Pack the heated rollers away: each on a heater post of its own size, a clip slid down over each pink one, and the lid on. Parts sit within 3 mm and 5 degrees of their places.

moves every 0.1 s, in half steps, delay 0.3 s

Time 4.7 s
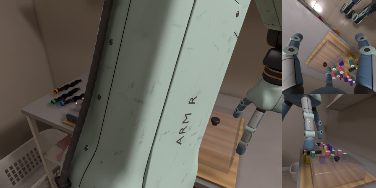C531 R572585345500600501405500531142t500418647i571541647m429541647e513481296

hold
B501501500
B502504500
B504509500
B506513500
B508517500
B509521500
B511524500
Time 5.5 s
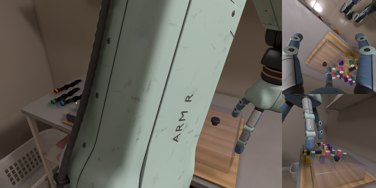C531 R571585346500600501405500531142t500418647i571541647m429541647e512481298

B512527500
B513530500
B515532500
B516534500
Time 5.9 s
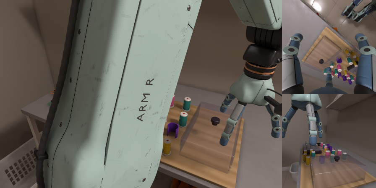C531 R563585353500600501405500531142t500418647i571541647m429541647e505481304

B516535500
B517537500
B517537500
B517537500
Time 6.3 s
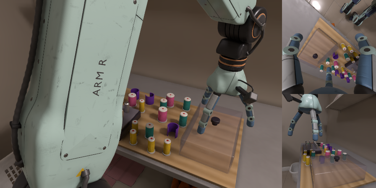C531 R552585364500600501405500531142t500418647i571541647m429541647e494481315

B516536500
B516536500
B516534500
B515533500
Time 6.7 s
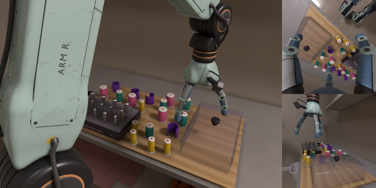C531 R539585376500600501405500531142t500418647i571541647m429541647e480481327

B514531500
B513528500
B511524500
B509520500
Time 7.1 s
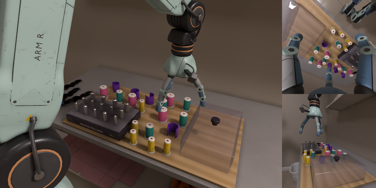C531 R526585387500600501405500531142t500418647i571541647m429541647e468481339

B508517500
B506514500
B504509500
B502505500
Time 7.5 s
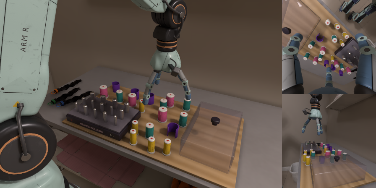C531 R517585396500600501405500531142t500418647i571541647m429541647e459481347

hold
hold
hold
hold
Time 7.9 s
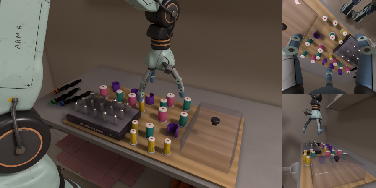C531 R514585399500600501405500531142t500418647i571541647m429541647e455481350

R498506501t500504500i496498500m504498500
R496514501t500511500i491495500m509495500
R496522501t500506501i494497502m506497502
R495528503t500514503i482489504m518489504
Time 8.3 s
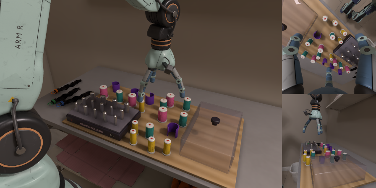C531 R514586399500600501405500531142t500418647i571541647m429541647e455481350

R493534504t500506499i494496499m506496499
R491540503t500506499i495497498m505497498
R491546503t500503498i498499497m502499497
R491552503500498500500t500506499i493496498m507496498
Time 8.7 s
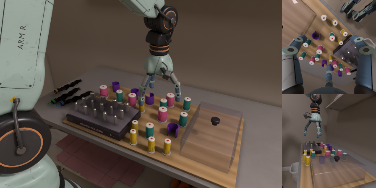C531 R513591399500600501405500531118t500431649i558533650m442533650e457482351

R491556503t500508499i491495499m509495499
R490554505t500509500i490494500m510494500
R491548503t500509500i495497500m505497500
R491544502t500507500i491495500m509495500
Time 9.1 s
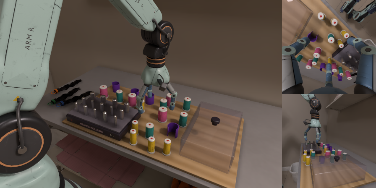C531 R511602400500600500405500530104t500438647i551529647m449529646e460484355

R493536502500498500500t500506500i491495500m509495500
R495530503t500507500i489494500m511494500
R495522503t500510500i490495500m510495500
R498518501t500512500i492496500m508496500
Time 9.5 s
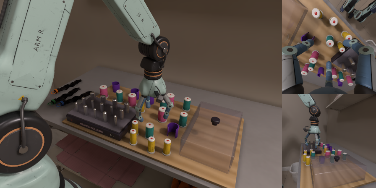C531 R509612401500600500405500530083t500448646i542524646m458524646e464487360

R498514499t500512500i491495500m509495500
R498510499t500512500i496497500m504497500
R499508502t500505500i496497500m504497500
R499506502t500505500
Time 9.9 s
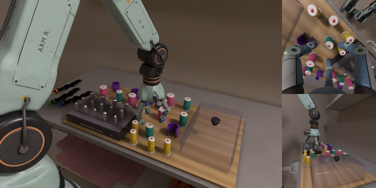C531 R508617401500600500404500529058t500460647i531518647m469518647e466489363

R500504500t500506498i492495497m508495497
Rt500512496i485491494m515491494
Rt500503499i496498499m504498499
Rt500497502i505503503m495503503
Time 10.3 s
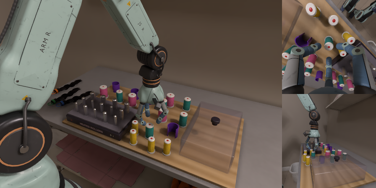C531 R508619402500600500404500529045t500469647i526515646m474515646e467490363

R500502500
R500510500i506504502m494504502
R500522500t500500501i499500500m501500500
R500532500t500501500i499500500m501500500
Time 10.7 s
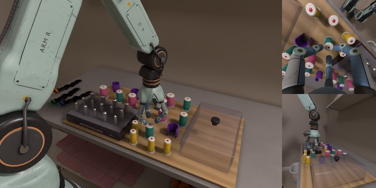C531 R508619401500600500404500529035t500473646i522512646m478512646e467490364

R500536500i499500500m501500500
R500526500t500505498i495497498m505497498
R500514500t500505500i496497500m504497500
hold
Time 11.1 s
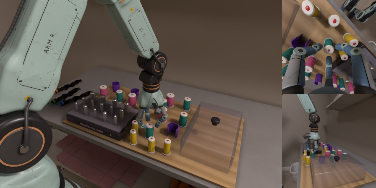C531 R508624401500600500404500529039t500472647i524514647m476514647e469492366

R500502500t500503501i498498501m502498501
Rt500502499i497498499m503498499
Rt500507497i491495496m509495496
hold
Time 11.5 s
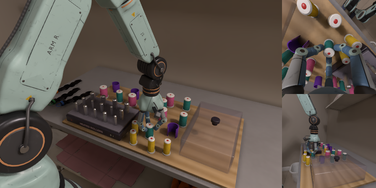C531 R508627401500600500404500529030t500477647i520511646m480511647e471494368

Rt500508497i490495496m510495496
R500496500i490495495m510494495
R500480500
R498458501
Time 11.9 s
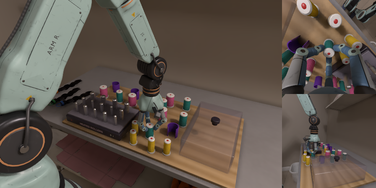C531 R508627401500600500404500529026t500478646i518510646m481510646e471494368

R493432504i491494496
R483412509
R460416521500500500500t500508496i490494495m511494495
R438432533t500510496i488493494m512493494
